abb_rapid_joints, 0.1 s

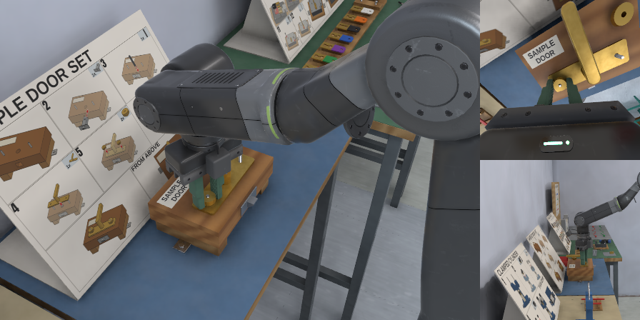R joints -33 29 84 0 68 -167, 497 203 92, 0 0 -100, 34 -94 0, 24. Torso joints 378. Base. Camera -51 343 688, 69 -25 -68, -34 -94 0
MoveAbsJ [-32.7,28.8,83.7,0.0,67.7,-166.9], vmax, fine, tool0;
g_MoveTo 24.4;
Set_torso [378.3];
Set_base [0.0,0.0,0.0];

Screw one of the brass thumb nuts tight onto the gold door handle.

MoveAbsJ [-32.7,28.7,83.7,0.2,67.6,-161.5], vmax, fine, tool0;
g_MoveTo 0.0;
